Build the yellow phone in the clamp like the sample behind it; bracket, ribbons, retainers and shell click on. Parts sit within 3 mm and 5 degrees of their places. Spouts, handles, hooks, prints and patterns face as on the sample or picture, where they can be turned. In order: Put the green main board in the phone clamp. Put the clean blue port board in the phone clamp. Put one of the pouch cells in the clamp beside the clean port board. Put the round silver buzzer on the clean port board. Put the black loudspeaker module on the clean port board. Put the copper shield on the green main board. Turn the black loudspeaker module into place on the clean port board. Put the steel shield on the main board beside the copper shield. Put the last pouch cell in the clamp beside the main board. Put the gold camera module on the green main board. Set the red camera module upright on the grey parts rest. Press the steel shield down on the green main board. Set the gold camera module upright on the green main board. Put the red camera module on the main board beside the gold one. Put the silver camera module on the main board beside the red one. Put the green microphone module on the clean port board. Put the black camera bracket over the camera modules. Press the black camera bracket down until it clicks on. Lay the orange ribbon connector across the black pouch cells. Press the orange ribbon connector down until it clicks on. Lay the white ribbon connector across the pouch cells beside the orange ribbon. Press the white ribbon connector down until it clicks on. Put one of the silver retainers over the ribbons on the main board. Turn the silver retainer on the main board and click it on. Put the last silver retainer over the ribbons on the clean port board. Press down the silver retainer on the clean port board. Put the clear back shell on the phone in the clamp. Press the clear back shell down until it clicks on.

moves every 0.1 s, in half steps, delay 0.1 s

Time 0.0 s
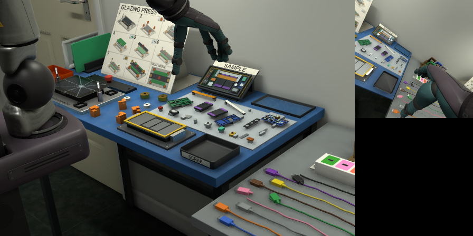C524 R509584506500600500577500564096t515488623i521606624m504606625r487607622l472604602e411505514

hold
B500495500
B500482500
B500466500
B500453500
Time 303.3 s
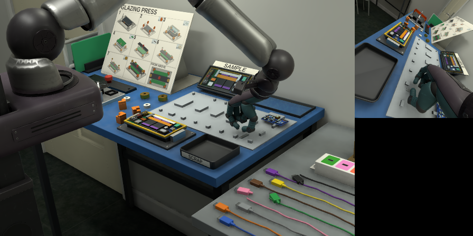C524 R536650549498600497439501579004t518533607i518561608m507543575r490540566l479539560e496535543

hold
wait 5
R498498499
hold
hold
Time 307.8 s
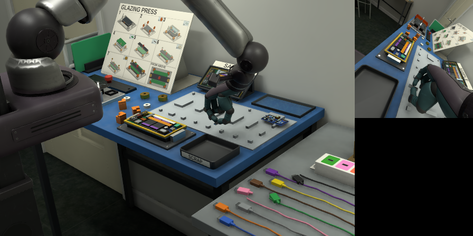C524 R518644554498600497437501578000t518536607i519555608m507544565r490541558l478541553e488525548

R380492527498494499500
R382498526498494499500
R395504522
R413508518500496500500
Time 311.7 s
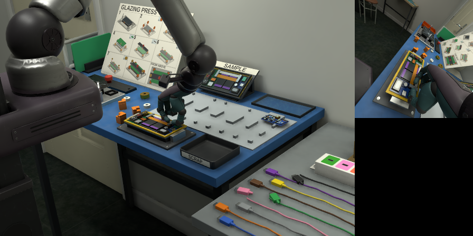C524 R488647561497600495433501574004t518533606i518561608m507543568r491541561l478540555e473517556

R501492498
R501488496m500500502r500499502l501499501
R499488497m499500504r500500502l501499502
R498488499502500501500m499500504r500499503l501499503
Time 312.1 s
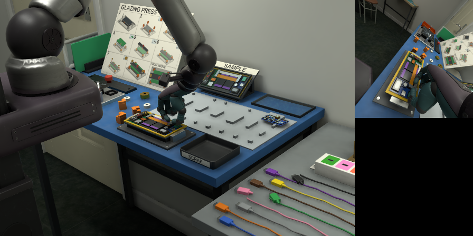C524 R488646561497600495433501574004t518533607i518561608m507543569r491541562l478540556e473516555

R495490502504500501500l500500502
R493494508508500503500m500501502r499500502
R490500511509500503500l500500501
R490504511509500503500r500500501
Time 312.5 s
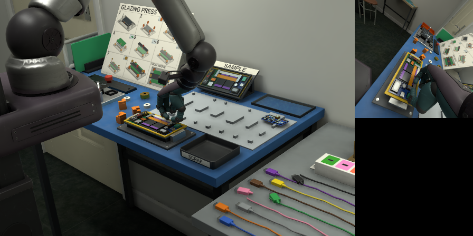C524 R488644562496600497433500574004t518533607i518561608m506543573r490540565l479540559e472515555

R491506507508500503500m500500501r500500501
R495504502
hold
hold
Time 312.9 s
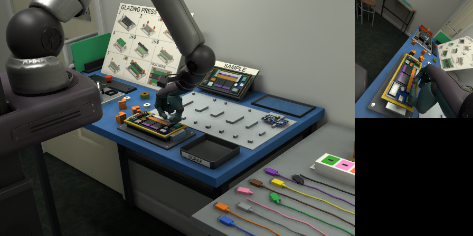C524 R486645563494600501433495574004t518533607i518561608m506543574r490540566l479539559e474516554

R499500497
R499502497
R499504497
R499506497502500501500
R499506497
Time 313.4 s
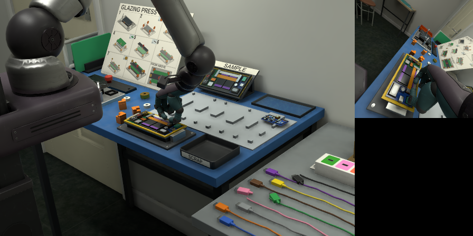C524 R486646563494600501433495574004t518533607i518561608m506543574r490540566l479539559e474516554

R498506499
R499498497500500500500
hold
hold
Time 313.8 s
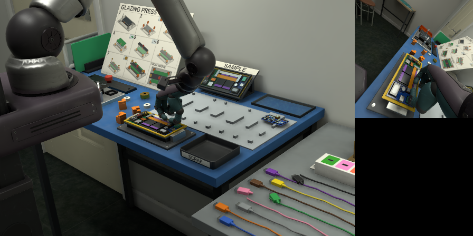C524 R486646563494600502433495574004t517533606i518561608m506543574r490540566l479539559e475517554

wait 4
R500500500
R498500499500498500500
R498500499500494500500
R499500497500490500500
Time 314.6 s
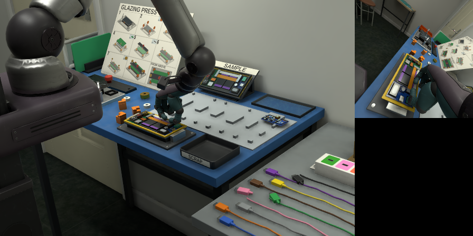C524 R486646563494600502433495574004t517533607i518561608m506543574r490540566l479539559e475517554

hold
hold
R499504497
R499508496
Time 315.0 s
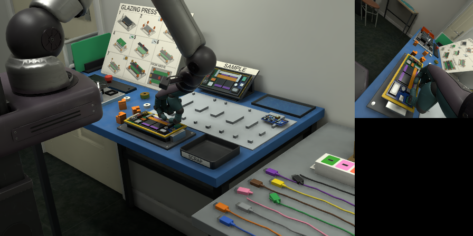C524 R486646563494600501430495571004t518533606i518561608m506543574r490540566l479539559e474517555

R499512496
R499514496
R499518496t500498502
R499520496
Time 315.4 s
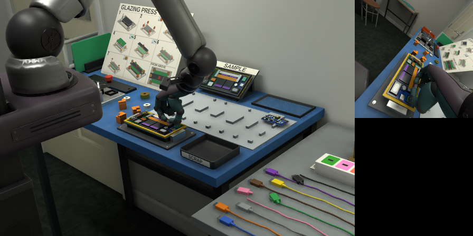C524 R486647563494600501430495571002t517535604i518561608m506543574r490540566l479539559e475518555

R499524496t500496504
R498526495t500495505
R498530495t501494507
R498532495
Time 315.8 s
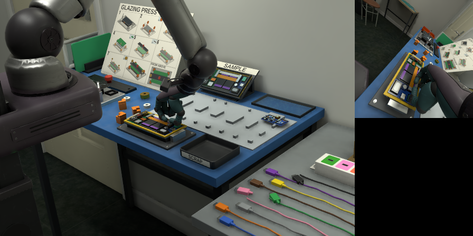C524 R486647563494600502430495571002t517536602i518561607m506543574r490540566l479539559e475518555

R498536495t501493509
R500500500500500500500t501492510i500499502
R497500501t501491510
Rt501490511
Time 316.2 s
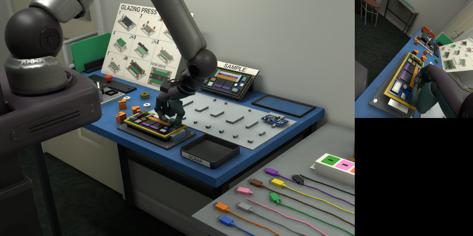C524 R486647563495600502430495571001t517537602i518562607m506543574r490540566l479539559e476518555

Rt500489509
Ri500500499
hold
R497510497499500502500t499490506
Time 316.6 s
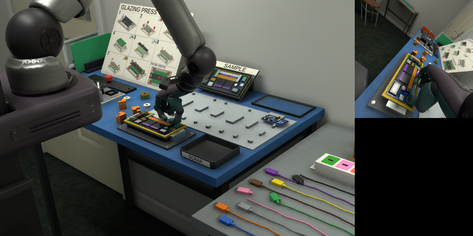C524 R486646563495600502430495571003t518535607i518561608m506543574r490540566l479539559e474517555

R497500497
R497492497t499489505
R499492496
Rt500492503
Rt500495501
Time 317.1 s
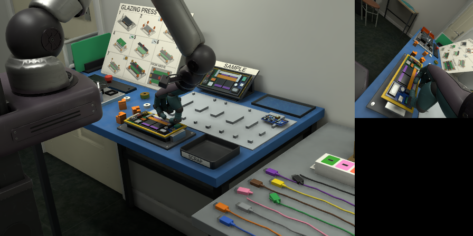C524 R486645563494600501430495571009t517529610i518561608m506543574r490540566l479539559e474516554

Rt500498499
Rt500500498
Rt500502497i500502500
R504496499502502501500t499492498i498515500
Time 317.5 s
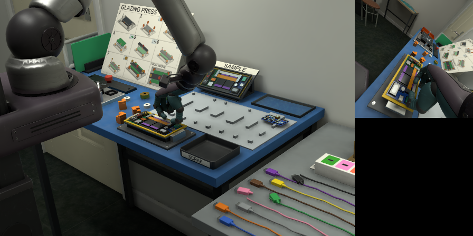C524 R486645563494600501430495571012t517526610i518561608m506543574r490540566l479539559e474516554

R512492502500506500500t497484506i497524511
R525490507500514500500t498478514i497532517
R540488514500520500500t500476515i499525515
R558490521498530499500t497482510
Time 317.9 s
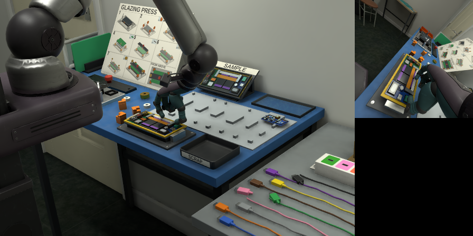C524 R487644564494600502432495573036t516514615i515586619m506543574r490540566l479539559e474516554

R578500526498538499500t498478504
R590498532500546500500t499492500
R594492533500550500500t501498500
R596494534498552499500t500502500
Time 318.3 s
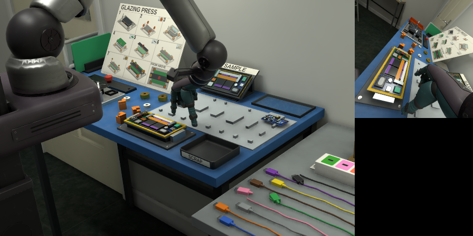C524 R498643568494600501447496585064t515492624i515599626m506543574r490540566l479539559e476516553

R598496535498552499500
R597496537499552497500
R600496535499552497500
R597498537499552497500
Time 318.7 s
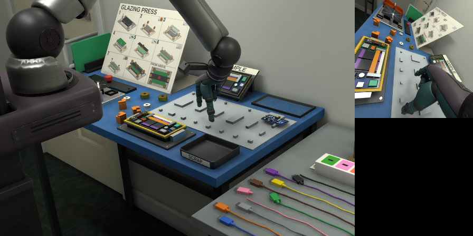C524 R514642574495600502474497596062t515494624i515599626m506543574r490540566l479539559e479519552

R597500537499552497500
R597500537499550497500
R598500535499550497500
R598502535499550497500
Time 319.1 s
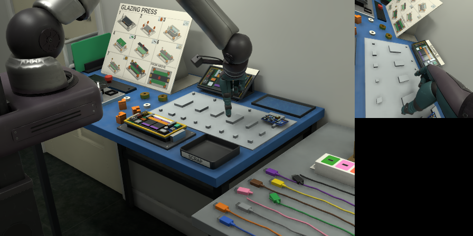C524 R530642580496600502502498600062t515494624i515599626m506543574r490540566l479539559e481522552

R598502535499552497500
R597506537499552497500
R597506537499552497500
R597508537499552497500
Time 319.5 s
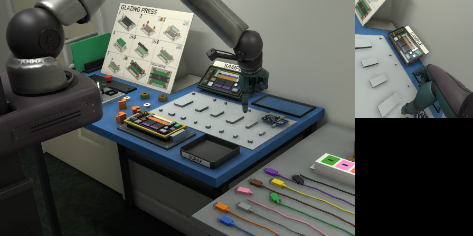C524 R546643586497600501530500595062t515494624i515599626m506543574r490540566l479539559e483527554

R597510537499552497500
R592512535499548497500
R580514531499542497500
R562516524499534497500
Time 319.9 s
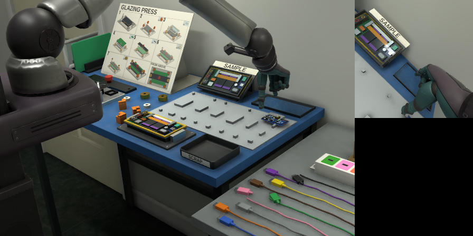C524 R562645592498600501556500583062t515494624i515599626m506543574r490540566l479539559e484536556

R545520518499524497500
R526516509499516497500
R514510503
hold
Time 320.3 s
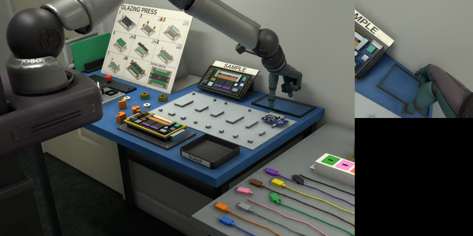C524 R571648596499600500569501573062t515494624i515599626m506543574r490540566l479539559e485544559

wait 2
R498500499
hold
R498500499501498498500
R498502499
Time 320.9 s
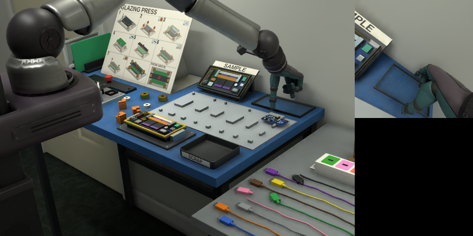C524 R572648596499600500570500572062t515494624i515599626m506543574r490540566l479539559e485545559

R499506497
R499508497
R499510497
R501508498
